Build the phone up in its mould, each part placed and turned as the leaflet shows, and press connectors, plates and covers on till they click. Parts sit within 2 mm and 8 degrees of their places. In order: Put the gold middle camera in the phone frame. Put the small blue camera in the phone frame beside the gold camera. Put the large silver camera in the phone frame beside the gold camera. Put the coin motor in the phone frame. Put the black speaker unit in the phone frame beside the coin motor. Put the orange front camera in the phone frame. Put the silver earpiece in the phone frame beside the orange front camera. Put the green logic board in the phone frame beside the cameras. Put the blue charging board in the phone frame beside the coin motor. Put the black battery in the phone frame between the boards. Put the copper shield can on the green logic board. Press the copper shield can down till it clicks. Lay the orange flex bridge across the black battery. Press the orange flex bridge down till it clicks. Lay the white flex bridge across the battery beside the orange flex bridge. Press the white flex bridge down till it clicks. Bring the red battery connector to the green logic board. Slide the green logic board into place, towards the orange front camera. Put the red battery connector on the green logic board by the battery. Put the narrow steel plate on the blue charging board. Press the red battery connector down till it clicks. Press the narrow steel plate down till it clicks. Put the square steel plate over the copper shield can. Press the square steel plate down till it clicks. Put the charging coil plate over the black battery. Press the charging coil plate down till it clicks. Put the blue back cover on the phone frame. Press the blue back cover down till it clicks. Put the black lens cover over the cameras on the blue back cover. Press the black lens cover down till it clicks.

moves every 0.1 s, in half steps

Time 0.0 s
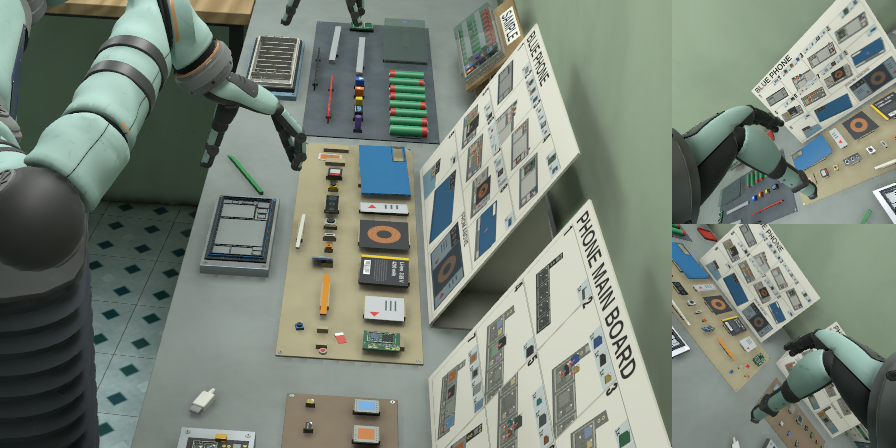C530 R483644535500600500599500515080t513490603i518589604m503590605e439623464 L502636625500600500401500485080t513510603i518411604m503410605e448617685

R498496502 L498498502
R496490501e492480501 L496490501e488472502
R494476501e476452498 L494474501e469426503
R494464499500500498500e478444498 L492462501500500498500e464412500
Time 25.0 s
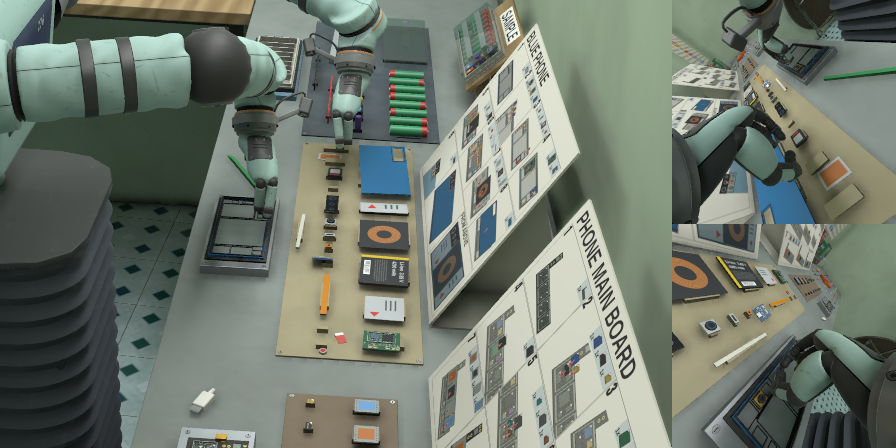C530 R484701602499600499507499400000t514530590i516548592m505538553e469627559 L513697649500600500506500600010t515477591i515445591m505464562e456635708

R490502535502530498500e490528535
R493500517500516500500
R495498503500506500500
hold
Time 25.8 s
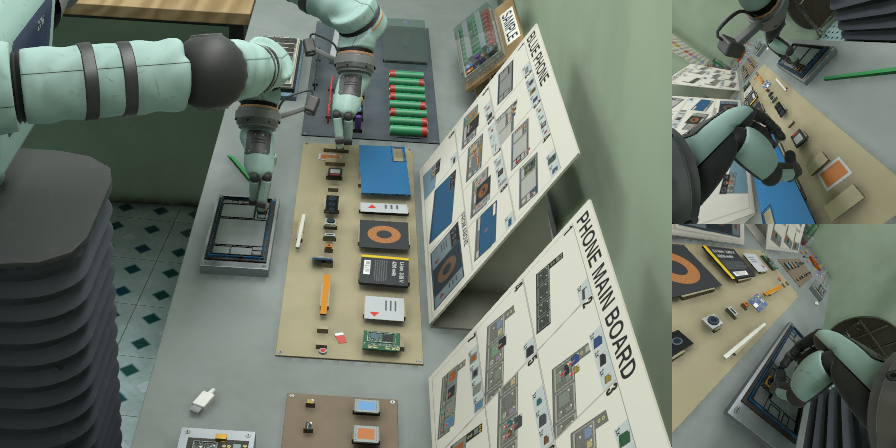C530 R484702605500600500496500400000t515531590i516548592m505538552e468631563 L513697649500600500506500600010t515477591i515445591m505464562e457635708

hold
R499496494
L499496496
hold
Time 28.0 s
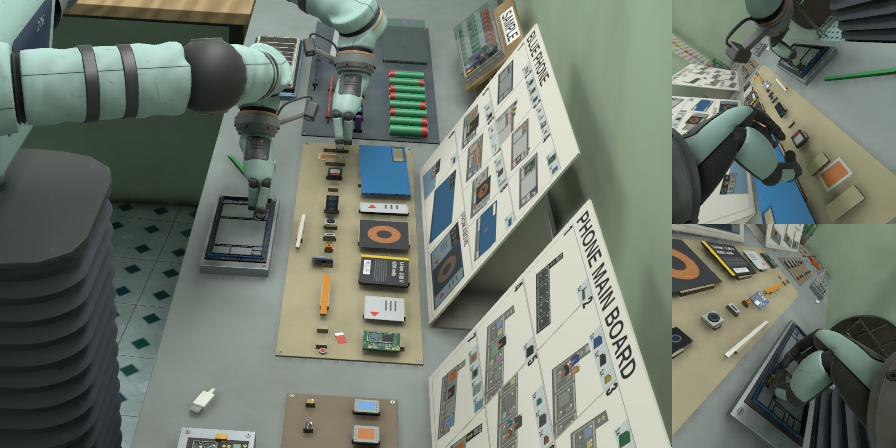C530 R484704605501600499495500400000t515530590i515549592m505538552e468632564 L513697649500600500506500600010t515477591i515445591m505464562e457635708

Rt500498500i500502500
R498498498t500498500
Ri500502500m500499504
Rm500500505
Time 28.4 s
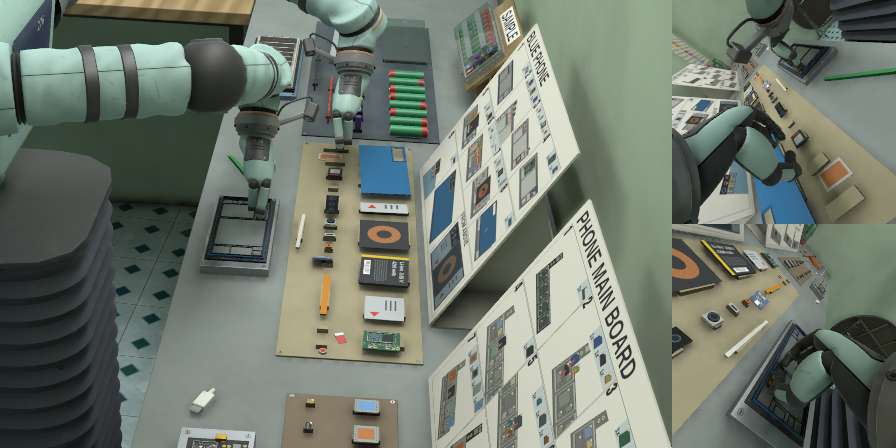C530 R483704605501600499495499400003t515528590i515551592m505537553e468632564 L513697649500600500506500600010t515477591i515445591m505464562e457635708

Rm500500505
Rm500500504
hold
hold
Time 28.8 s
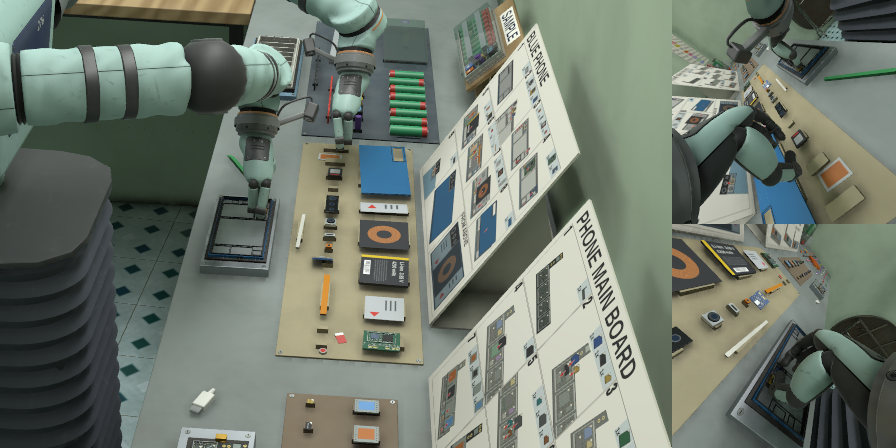C530 R483704605501600499495499400003t515528590i515551592m505537559e468632564 L513697649500600500506500600010t515477591i515445591m505464562e457635708

R498488498
R499480496500498500500t500499500i499501499 L499496494
R501478484500490500500m500500501 L497492479
R505478466500478500500m500500502 L495488457
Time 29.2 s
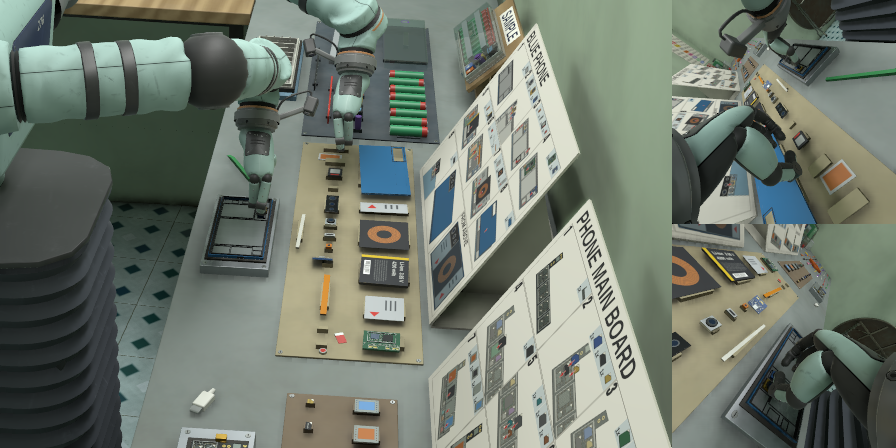C530 R484702604501600499497499400004t515528590i515552592m505537559e468629562 L513697648500600500506500600010t515477591i515445591m505464562e457635708

R515478442500462500500 L494488426
R523480421500450500500m500500502 L493492402
R525484409500442502500e509466406 L492500387e542502442
R527486405500436500500e503468395 L490508383e543504432
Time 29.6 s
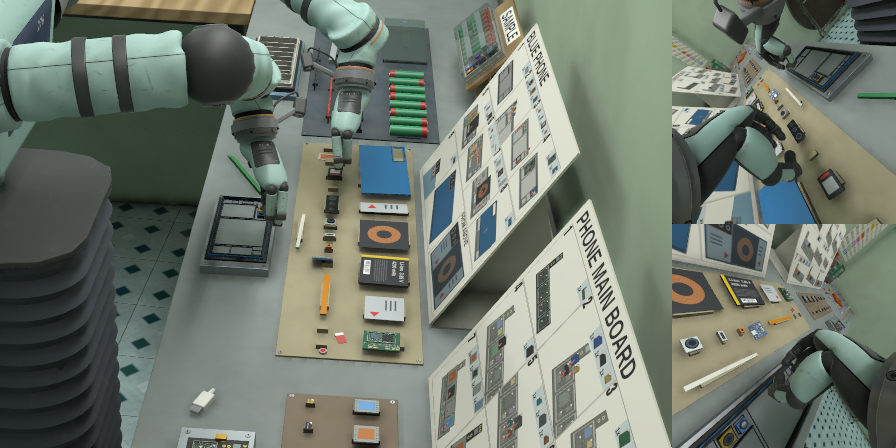C530 R489697588501600500534500406005t515527590i515553591m505537562e471621545 L512696628500600500506500600010t515477591i515445591m505464562e464635698

R527490405500436500500e493468394 L491512389
R525492407498436500500e482470386 L491516403
R525496407498436500500 L493518430
R525500405500436500500 L495514455
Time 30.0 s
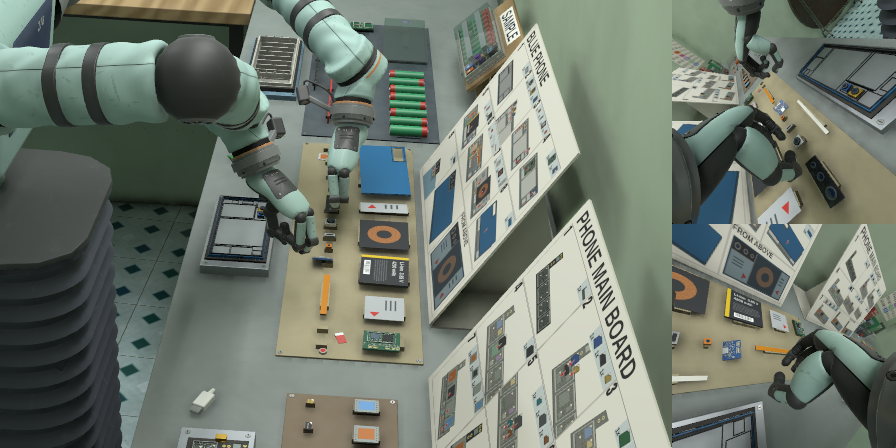C530 R495696570501600500571500430005t515527590i515553591m505537562e467614520 L511700608500600500506500600010t515477591i515445591m505464562e471637685

R525502405500438500500 L497508479
R527506405500438500500 L497500493
R527510407500436500500
R525512407500436500500
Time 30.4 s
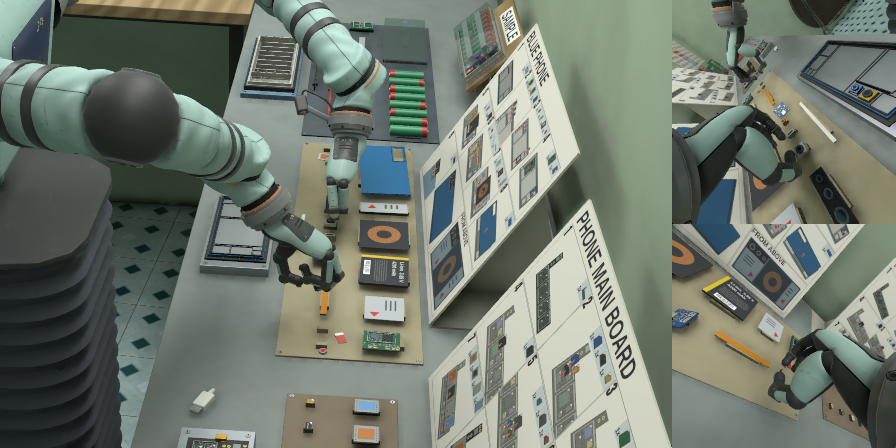C530 R502698546500600500598500478005t515527590i515553591m505537562e453614493 L511702604500600500506500600010t515477591i515445591m505464562e472638683

R524516413500442500500
R522518425502450498500
R517516446502462498500
R512514465500476498500
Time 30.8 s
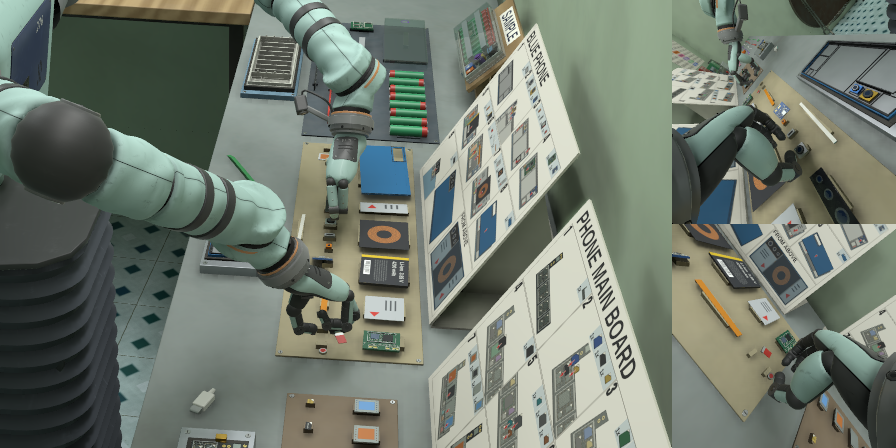C530 R506702531500600500599500514005t515527590i515553591m505537562e442616481 L511701604500600500506500600010t515477591i515445591m505464562e472638683

R505506485
R500500498500498500500
R500496502
hold
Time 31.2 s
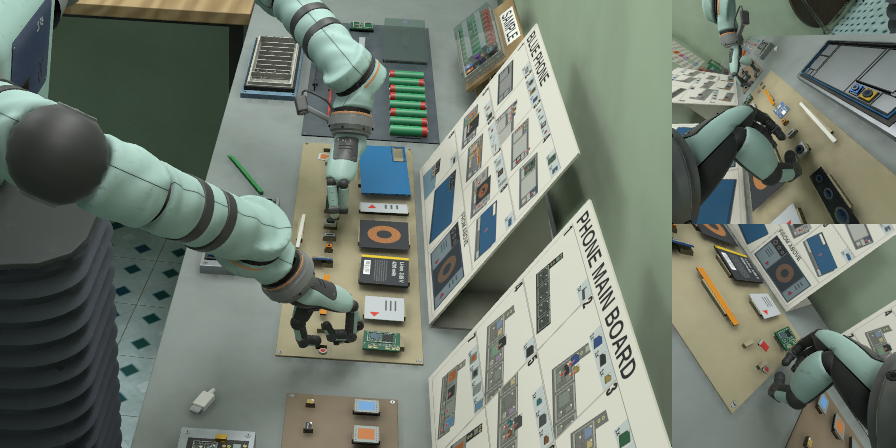C530 R507704527500600500598500522005t515527590i515553591m505537562e441616481 L511702604500600500506500600010t515477591i515445591m505464562e472638683

hold
hold
R497498504 L497498504
R497498506
R497498506
